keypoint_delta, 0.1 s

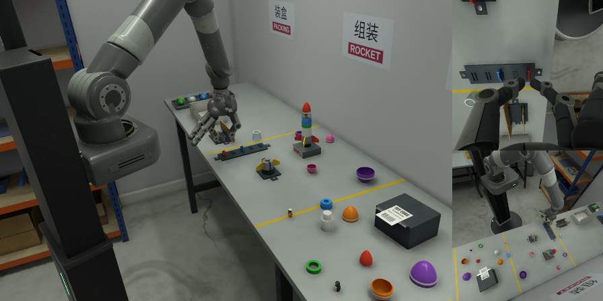R -71 652 1380, -4 100 -1, -96 -4 -27, 9, tips 0 -17 176, 30 125 157, 0 15 178, -30 125 157. Camera 742, -4 46 89, 100 10 0

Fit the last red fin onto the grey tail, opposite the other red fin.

R491518507497500500507501500t500500500i500500500m500500499r500500500
